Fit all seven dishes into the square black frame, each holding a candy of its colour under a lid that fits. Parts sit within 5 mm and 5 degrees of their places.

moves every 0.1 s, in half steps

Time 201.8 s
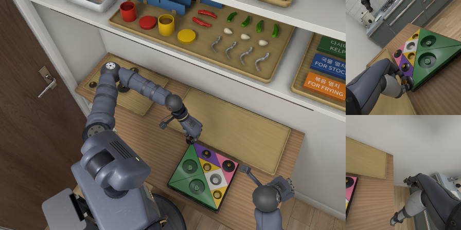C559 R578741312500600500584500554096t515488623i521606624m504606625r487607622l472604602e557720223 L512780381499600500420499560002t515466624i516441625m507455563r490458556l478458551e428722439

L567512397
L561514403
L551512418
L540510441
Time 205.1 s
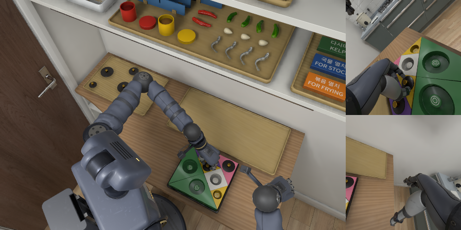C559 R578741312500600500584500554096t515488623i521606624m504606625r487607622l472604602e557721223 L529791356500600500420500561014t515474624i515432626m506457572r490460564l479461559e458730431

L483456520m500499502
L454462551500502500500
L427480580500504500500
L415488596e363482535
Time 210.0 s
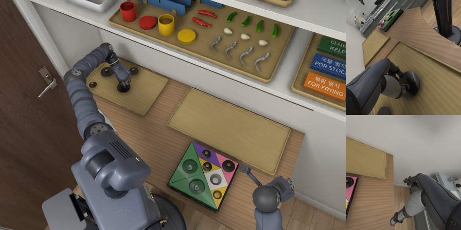C559 R578741312500600500584500554096t515488623i521606624m504606625r487607622l472604602e557721223 L418798479500600500432500573003t515467624i516442625m506456572r490460563l479461557e385723430

Lt501489497i502511497m500500497r500500497l501499498
Lm500500497l501499498
Lm500500497r500500497l500500498
Li501510496m500500497r500500497l500500498
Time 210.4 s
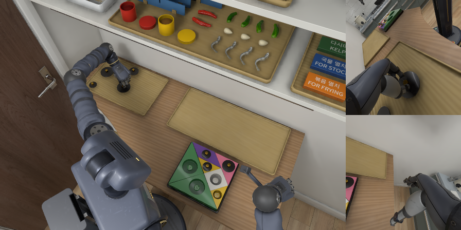C559 R578741312500600500584500554096t515488623i521606624m504606625r487607622l472604602e557721223 L418798479500600500432500573003t515467624i516443625m506456569r491460561l479460555e385723430

L500496500
L500474500m500500497r500499497l500499498
L501452496
L514440477
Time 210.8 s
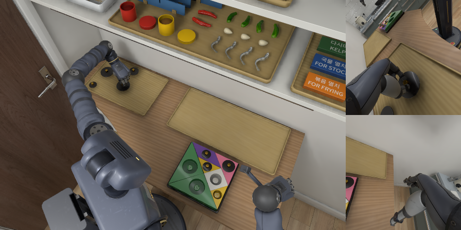C559 R578741313500600500584500554096t515488623i521606624m504606625r487607622l472604602e557721223 L419793479500600500432500573003t515467624i516443625m506456565r491459557l479459552e383721429

L531440455500504500500m500499497r499499499l500499499
L553454428500506500500
L568470407500508500500
L575480397500508500500r500498499
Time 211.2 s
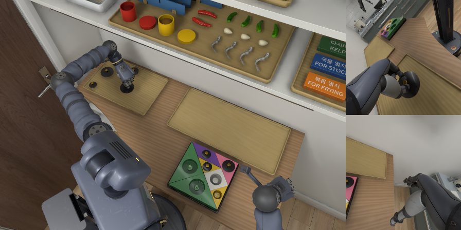C559 R578741312500600500584500554096t515488623i521606624m504606625r487607622l472604602e557721223 L429783465499600501435499576003t515467624i516443625m506455563r490458556l478458552e374718423

L577484396499508499500
L577486396499508499500
L578488394497508500500
L578490394497508500500
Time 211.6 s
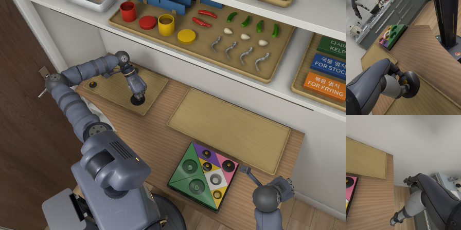C559 R578741312500600500584500554096t515488623i521606624m504606625r487607622l472604602e557720223 L446779442499600501440498580003t515467624i516443625m507455562r490457556l478458551e371717421

L578492394499510499500
L578494394499510499500
L577496396499508499500
L577498396499508499500
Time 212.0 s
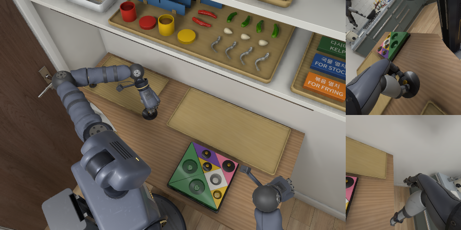C559 R578741312500600500584500554096t515488623i521606624m504606625r487607622l472604602e557720223 L463778419499600501445499584003t515467624i516443625m507455562r490457556l478458551e377719425

L577500396499508499500
L577502396499508499500
Re501500499 L577504396499508499500e596500543
L577508396499508499500e612496539
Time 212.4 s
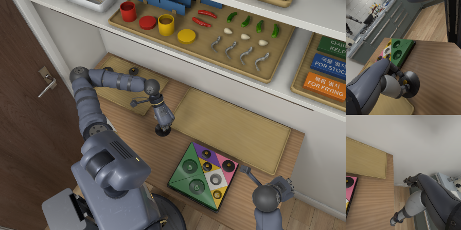C559 R578741312500600500584500554096t515488623i521606624m504606625r487607622l472604602e557721223 L480778396499600500451499587003t515467624i516443625m507455562r490457556l478458551e395721434

L577508396500508500500e623500533
L575512394500508500500e633506523
L575512397499508499500e637506511
L573514403499508499500e636506498
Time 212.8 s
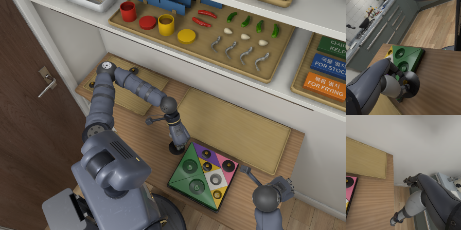C559 R578741312500600500584500554096t515488623i521606624m504606625r487607622l472604602e557721223 L496781373499600501457499590003t515467624i516443625m507455562r490457556l478458551e424722439

L567514411499508499500
L553512431
L536510454501504499500
L517504477
